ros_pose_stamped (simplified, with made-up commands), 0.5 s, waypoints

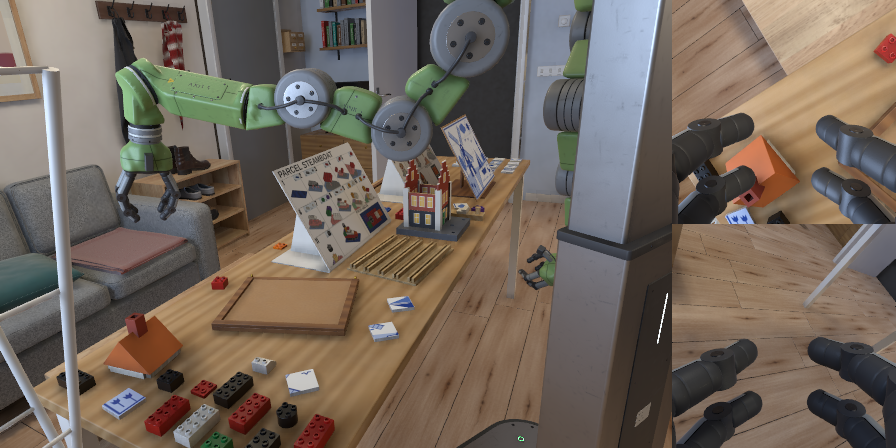R 322 -363 636, 88 -22 -42, 5 -84 55, 29, tips 18 -23 147, 18 22 147, -18 22 147, -18 -22 147. L 502 657 1016, 17 12 -98, -6 -99 -14, 36, tips 18 26 147, 18 -26 147, -18 -26 146, -18 26 146. Base. Camera -459 774 1278, 81 -47 -34, -52 -85 -7
right_pose: {position: {x: 0.3217, y: -0.3627, z: 0.6364}, orientation: {x: 0.825, y: 0.168, z: 0.486, w: 0.232}}
right_gripper: {position: 0.0294}
right_thumb: {thumb_x: 0.0184, thumb_y: -0.0230, thumb_z: 0.1465}
right_index: {index_x: 0.0184, index_y: 0.0224, index_z: 0.1466}
right_middle: {middle_x: -0.0184, middle_y: 0.0224, middle_z: 0.1466}
right_ring: {ring_x: -0.0184, ring_y: -0.0225, ring_z: 0.1466}
left_pose: {position: {x: 0.5017, y: 0.6568, z: 1.0163}, orientation: {x: -0.993, y: 0.037, z: -0.085, w: 0.066}}
left_gripper: {position: 0.0363}
left_thumb: {thumb_x: 0.0183, thumb_y: 0.0263, thumb_z: 0.1466}
left_index: {index_x: 0.0184, index_y: -0.0260, index_z: 0.1466}
left_middle: {middle_x: -0.0184, middle_y: -0.0259, middle_z: 0.1463}
left_ring: {ring_x: -0.0184, ring_y: 0.0261, ring_z: 0.1463}
base: {forward: 0.0000, left: 0.0000, turn_left: 0.000}

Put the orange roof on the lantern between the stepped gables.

right_pose: {position: {x: 0.3216, y: -0.3627, z: 0.6364}, orientation: {x: 0.826, y: 0.168, z: 0.486, w: 0.232}}
right_gripper: {position: 0.0299}
right_thumb: {thumb_x: 0.0184, thumb_y: -0.0229, thumb_z: 0.1466}
right_index: {index_x: 0.0184, index_y: 0.0227, index_z: 0.1467}
right_middle: {middle_x: -0.0184, middle_y: 0.0227, middle_z: 0.1467}
right_ring: {ring_x: -0.0184, ring_y: -0.0228, ring_z: 0.1467}
left_pose: {position: {x: 0.4083, y: 0.7441, z: 0.9414}, orientation: {x: -0.958, y: -0.258, z: -0.116, w: 0.047}}
left_gripper: {position: 0.0364}
left_thumb: {thumb_x: 0.0183, thumb_y: 0.0257, thumb_z: 0.1466}
left_index: {index_x: 0.0184, index_y: -0.0260, index_z: 0.1465}
left_middle: {middle_x: -0.0184, middle_y: -0.0260, middle_z: 0.1463}
left_ring: {ring_x: -0.0184, ring_y: 0.0262, ring_z: 0.1462}
base: {forward: 0.0000, left: -0.0001, turn_left: 0.000}
